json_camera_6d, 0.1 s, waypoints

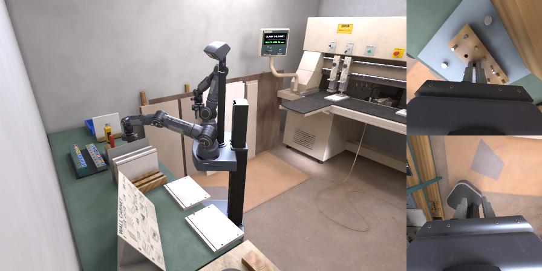R -44 -162 2174, 0 90 43, 73 -30 62, 34. L -547 100 1882, 1 90 43, -98 -7 18, 6. Base. Camera 946, -1 -90 -43
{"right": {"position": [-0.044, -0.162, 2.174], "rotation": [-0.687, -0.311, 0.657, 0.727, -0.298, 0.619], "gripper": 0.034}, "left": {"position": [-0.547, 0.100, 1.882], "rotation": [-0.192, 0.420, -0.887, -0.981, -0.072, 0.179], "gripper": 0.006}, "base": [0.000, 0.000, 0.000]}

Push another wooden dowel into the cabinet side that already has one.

{"right": {"position": [-0.044, -0.162, 2.175], "rotation": [-0.684, -0.308, 0.661, 0.729, -0.297, 0.616], "gripper": 0.034}, "left": {"position": [-0.547, 0.100, 1.882], "rotation": [-0.203, 0.426, -0.882, -0.979, -0.081, 0.186], "gripper": 0.000}, "base": [0.000, 0.000, 0.000]}
